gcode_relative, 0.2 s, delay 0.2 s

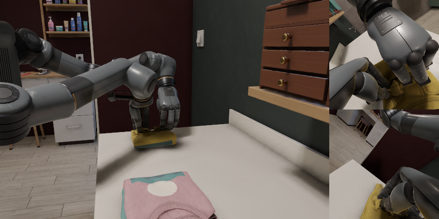R 488 189 38, 1 14 -99, -32 94 13, 0, tips 12 40 123, 24 48 124, 6 54 126, -13 48 121. L 572 219 38, -8 5 -100, -42 91 8, 0, tips 14 -38 124, 24 -51 125, 6 -53 125, -13 -47 121. Base. Camera 706 -634 310, -15 96 -24, 99 15 -1

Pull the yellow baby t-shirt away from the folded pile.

T1 G91 G1 X-1.1 Y2.9 Z-0.6 A0.7 B0.5 C0.0 S24.9
T1 M100 (thumb) -2.7 -34.0 9.7
T1 M100 (index) 2.6 26.1 5.2
T1 M100 (middle) 0.0 18.9 3.2
T1 M100 (ring) -1.3 8.9 -0.4
T2 G91 G1 X-1.2 Y2.9 Z-0.9 A0.6 B0.3 C-0.2 S25.7
T2 M100 (thumb) -2.5 34.9 10.5
T2 M100 (index) 2.6 -26.4 5.1
T2 M100 (middle) 0.0 -18.6 3.0
T2 M100 (ring) -1.8 -11.4 -0.9
